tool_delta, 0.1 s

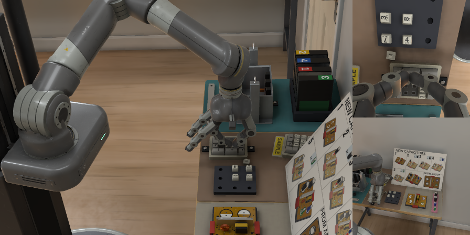R 74 1113 1259, -1 100 0, -100 -1 8, 0, tips 0 -15 173, 30 117 163, 0 6 173, -30 117 163. Camera 1180, -5 63 78, 100 7 0

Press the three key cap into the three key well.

R550472500500500500516t500494503i500507494m500513505r500507493
